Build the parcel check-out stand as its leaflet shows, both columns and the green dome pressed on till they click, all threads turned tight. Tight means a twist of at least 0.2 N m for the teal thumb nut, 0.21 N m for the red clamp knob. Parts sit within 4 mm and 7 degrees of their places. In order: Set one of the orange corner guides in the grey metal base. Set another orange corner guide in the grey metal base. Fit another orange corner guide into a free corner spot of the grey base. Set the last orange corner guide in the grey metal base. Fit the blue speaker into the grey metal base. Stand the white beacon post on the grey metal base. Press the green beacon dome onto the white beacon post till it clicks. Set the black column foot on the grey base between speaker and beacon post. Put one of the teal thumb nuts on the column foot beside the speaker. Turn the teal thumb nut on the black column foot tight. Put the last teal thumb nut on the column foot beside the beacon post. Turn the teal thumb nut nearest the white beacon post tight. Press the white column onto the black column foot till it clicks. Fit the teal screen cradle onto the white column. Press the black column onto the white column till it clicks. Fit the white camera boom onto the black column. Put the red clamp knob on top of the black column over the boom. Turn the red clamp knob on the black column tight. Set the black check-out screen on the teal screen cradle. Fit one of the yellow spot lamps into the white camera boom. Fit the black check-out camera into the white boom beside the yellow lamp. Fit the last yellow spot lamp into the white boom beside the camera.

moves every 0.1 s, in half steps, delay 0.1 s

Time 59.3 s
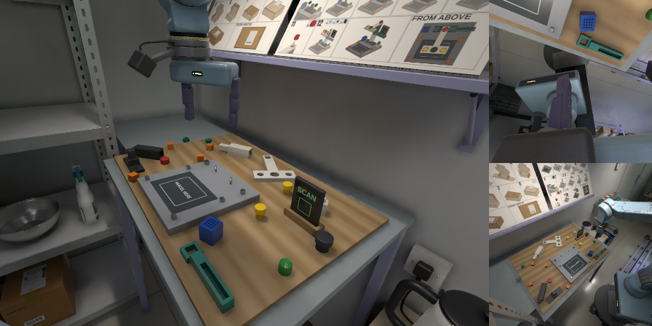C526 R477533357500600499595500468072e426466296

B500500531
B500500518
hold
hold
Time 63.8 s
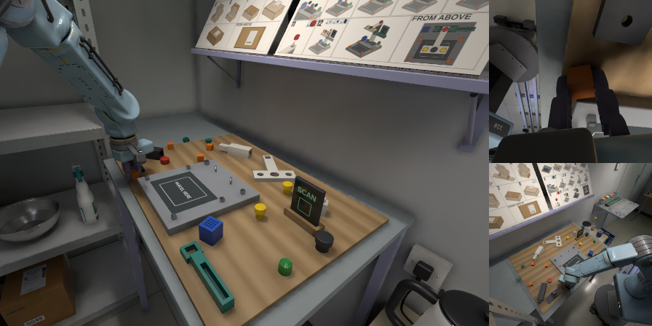C526 R424593401500600499555501584021e417487341

R538446481500540500500e495472465
R547458473500546500500
R544476476500538500500
R535490482500526500500
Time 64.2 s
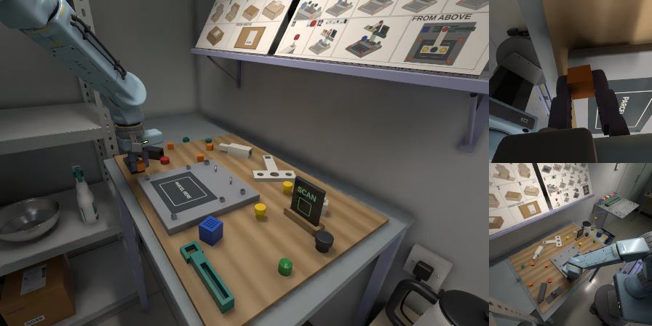C526 R432582397500600500576500565021e416482334

R518500491498512499500
hold
hold
hold
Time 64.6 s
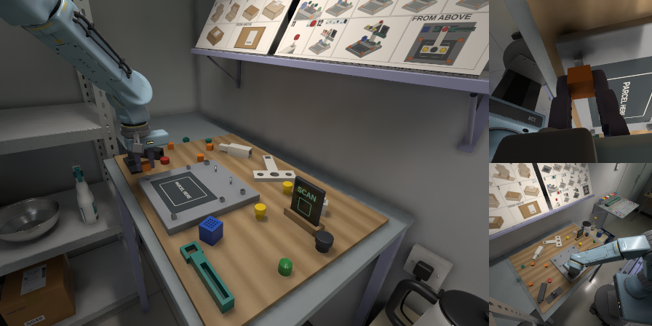C526 R435582395500600499581501558021e418481333

R500510500
R500520500500502500500
R500522500
R500518500
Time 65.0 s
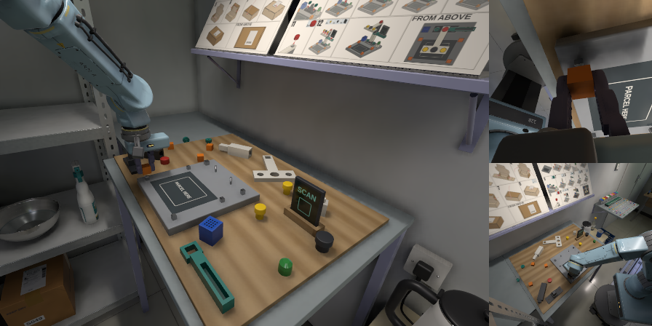C526 R435585395500600499582501558021e418482334

R500516500
R500516500
R500518500
R501518498
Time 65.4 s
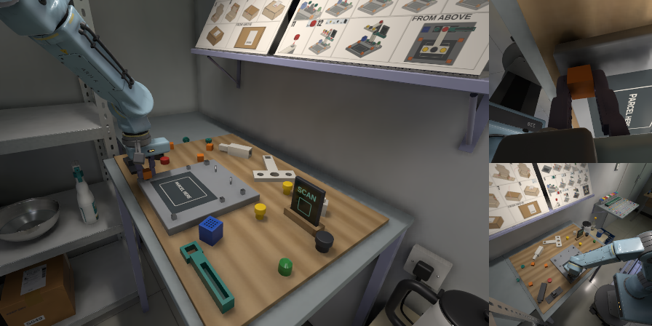C526 R435588395500600499582501558021e418483336

R501512498
R500504500
hold
hold
R500500500
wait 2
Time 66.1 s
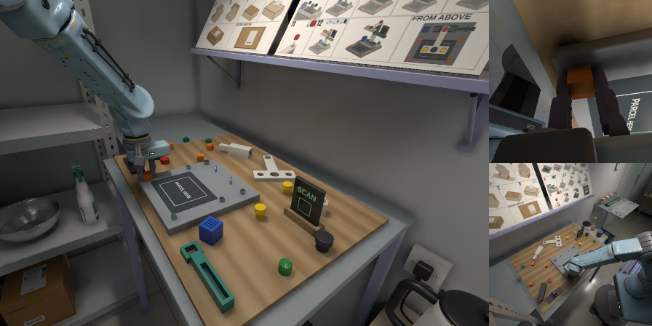C526 R435590395500600499582501558021e418484337

hold
R500500500500500500510
hold
hold
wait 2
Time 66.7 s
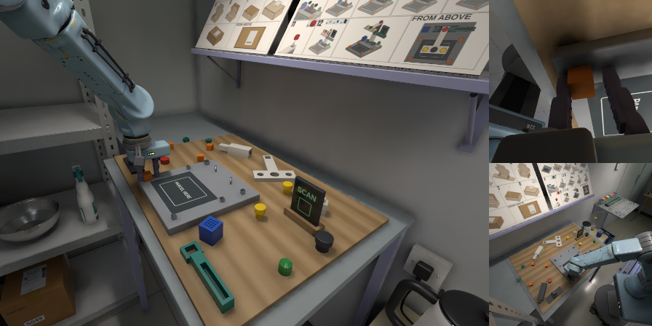C526 R435590395500600499582501558032e418484337

hold
R497500497
R496500494
R495494496
R498486499
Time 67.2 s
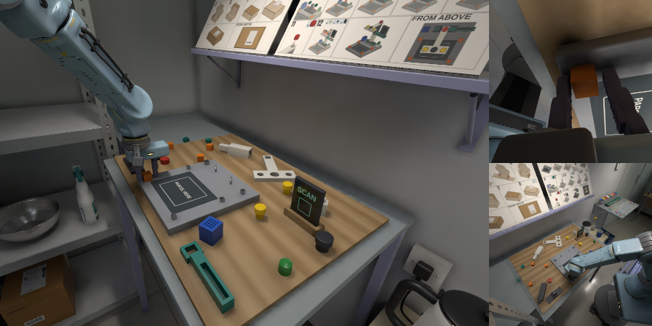C526 R435590394500600499582501558032e418484336

R500474500
R502462501
R509448505500502500500
R520442511500506500500
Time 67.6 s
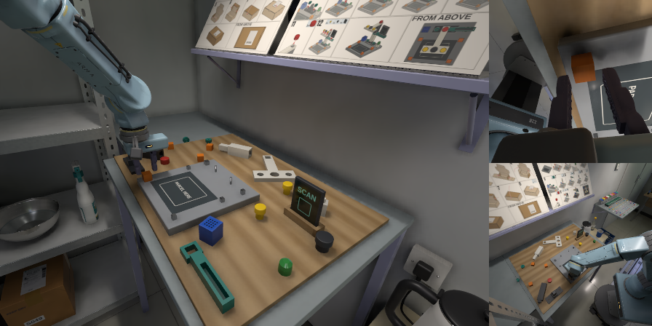C526 R435583394500600499582501558032e418481333

R534444526500510500500
R547452543500514500500
R554472566500518500500
R559490583500520500500
